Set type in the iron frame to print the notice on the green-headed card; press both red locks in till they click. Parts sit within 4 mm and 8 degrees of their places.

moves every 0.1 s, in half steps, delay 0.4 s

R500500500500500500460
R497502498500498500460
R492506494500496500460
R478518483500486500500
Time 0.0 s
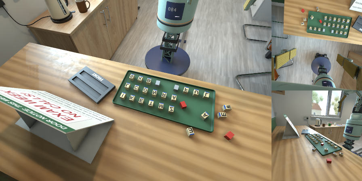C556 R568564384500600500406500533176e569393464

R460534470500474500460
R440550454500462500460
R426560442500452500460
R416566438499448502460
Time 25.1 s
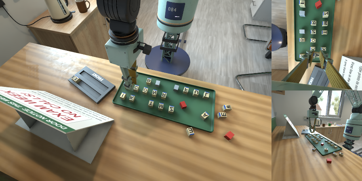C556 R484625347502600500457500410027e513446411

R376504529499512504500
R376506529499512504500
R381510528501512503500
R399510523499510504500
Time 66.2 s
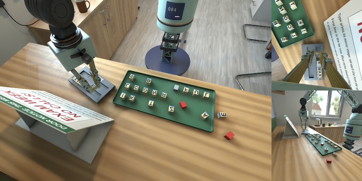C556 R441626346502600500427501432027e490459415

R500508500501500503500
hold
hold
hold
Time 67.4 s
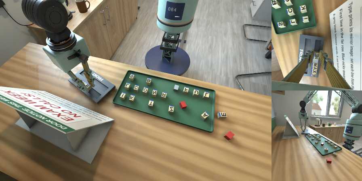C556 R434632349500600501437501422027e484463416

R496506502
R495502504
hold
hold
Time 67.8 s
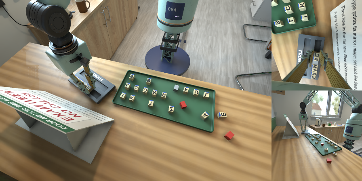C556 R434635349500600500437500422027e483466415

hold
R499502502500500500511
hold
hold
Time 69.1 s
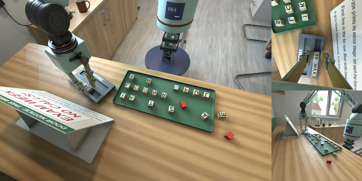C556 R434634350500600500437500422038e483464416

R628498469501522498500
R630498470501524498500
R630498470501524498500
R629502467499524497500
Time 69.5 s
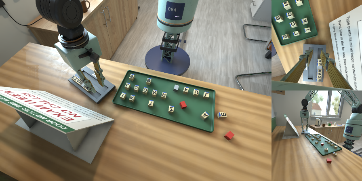C556 R449627346500600499429499429039e494457414

R629500467499524497500
R629498467501522496500
R629500467501522496500
R630502470501524496500
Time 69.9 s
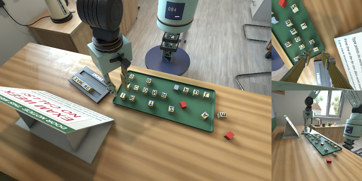C556 R477627340498600500418499443044e511452408

R631500468499524497500
R631500468499522497500
R630500470499522497500
R628502469501524496500
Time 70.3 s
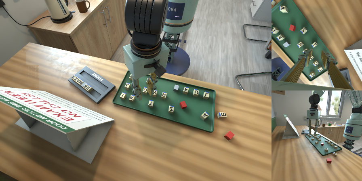C556 R505627333499600500409499458044e528450403

R629502467501524496500
R629502467499524497500
R629502467498522496500
R628504469498522496500
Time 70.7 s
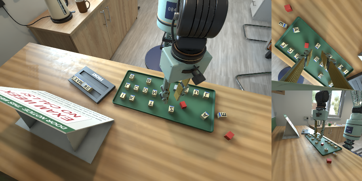C556 R533627327498600500403498475044e547449398

R617510471499522497500
R602512475499518497500
R572512484498512496500
R541510489498508496500
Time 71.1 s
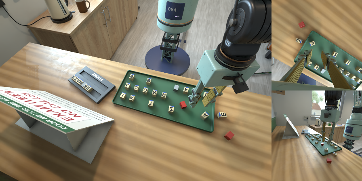C556 R562627320499600501400499493044e565452395

R516510494
R502510497
R497506501
R497504501
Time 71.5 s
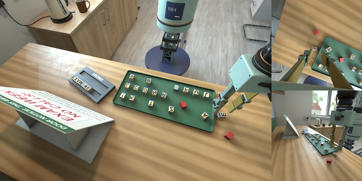C556 R583630315498600501400498507044e579456392

hold
hold
hold
R500508500
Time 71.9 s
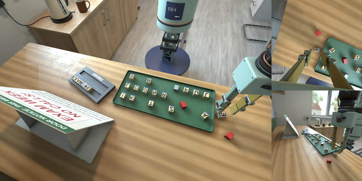C556 R585631315500600500400500509044e580458391

R500516500
R500524500
R500526500
R498522499
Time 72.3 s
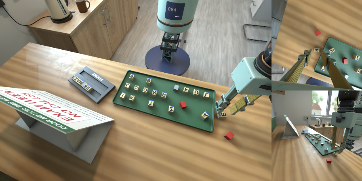C556 R585632315500600500400500509044e580458391

R498514499
R500506500
hold
hold
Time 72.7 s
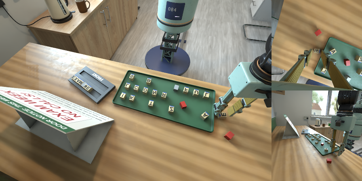C556 R585637315500600501400500509044e580461390

R500500500500500500473
hold
hold
hold
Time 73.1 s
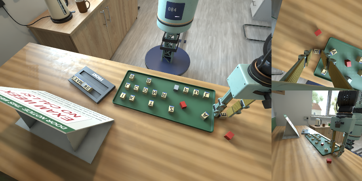C556 R585638314500600500400500509044e580462389

hold
hold
hold
hold
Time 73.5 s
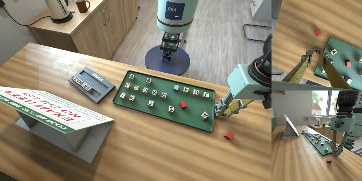C556 R585638314500600500400500509027e580462389

R500492500
R500482500
R500470500
R496462502500502500500
R479456505500508500500
R458456508500518500500
R429466515501530498500
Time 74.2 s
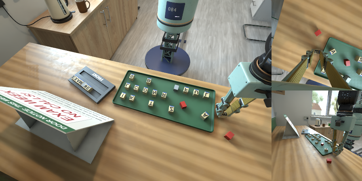C556 R585636315500600500400500509027e580461390

R403474521503540499500
R384488527503548499500
R379496528502552501500
R374500528501552503500
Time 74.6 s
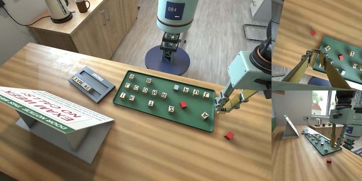C556 R579627316500600499402500518027e577454394

R374500528501552503500
R376500529503552502500
R376500529503550502500
R376500529502552504500
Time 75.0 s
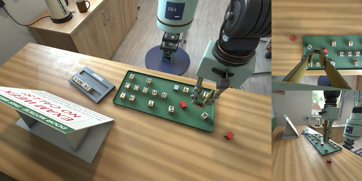C556 R554624321501600499415501552027e561449397

R377500527501552503500
R377500527501552503500
R374502528501552503500
R374500528501552503500
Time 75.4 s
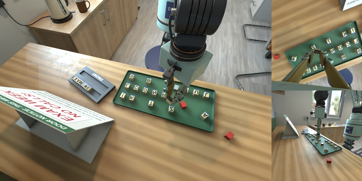C556 R527624327501600500441501581027e544448400

R377500527501552503500
R377500527501552503500
R376500529501552506500
R376502529501552506500
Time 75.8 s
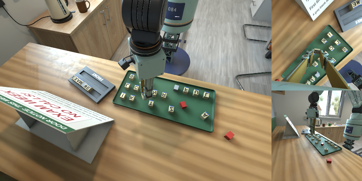C556 R500624333502600500478500597027e526449404

R375504526499550504500
R377506527501550503500
R383508526501548503500
R400510522499542504500
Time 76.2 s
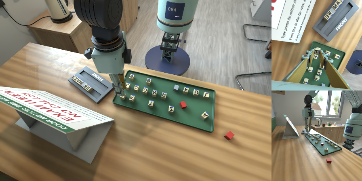C556 R473624339501600500517500599027e510452409

R423510517499532504500
R454512510499520504500
R479510503
R494510501501502503500
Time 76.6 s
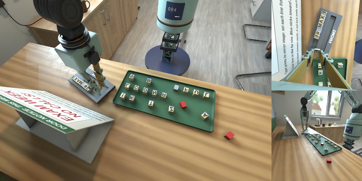C556 R447625344502600500552499585027e494457413

R500506500
R503504499
hold
R500502500
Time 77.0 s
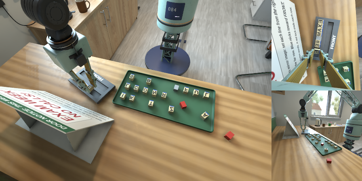C556 R438628346501600500562500578027e487461415

hold
hold
hold
R500506500
R500512500
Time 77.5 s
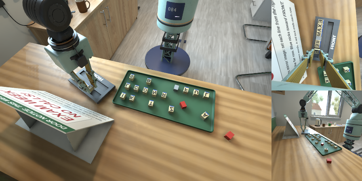C556 R438628346500600500563500578027e487462415

R500520500
R500522500
R500520500499500502500
R500516500
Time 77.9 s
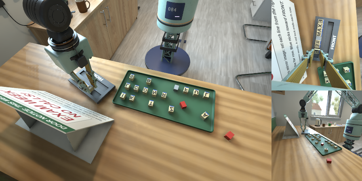C556 R438629346500600500563500578027e487462415

R500512500
R499512502
R495506504
R495504504
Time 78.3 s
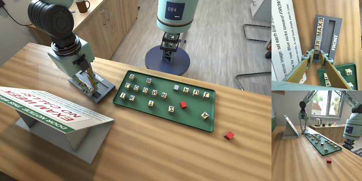C556 R438634346500600500563500578027e486465413

R496502502
hold
hold
R500502500500500500511
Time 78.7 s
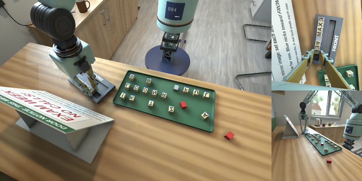C556 R438636346500600500563500578027e486466413

hold
hold
hold
hold
R500498500
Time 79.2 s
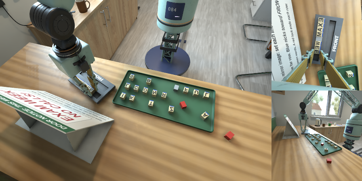C556 R437636346500600500563500578027e485466413

hold
R500492500
R504484498
R515474496500498500500
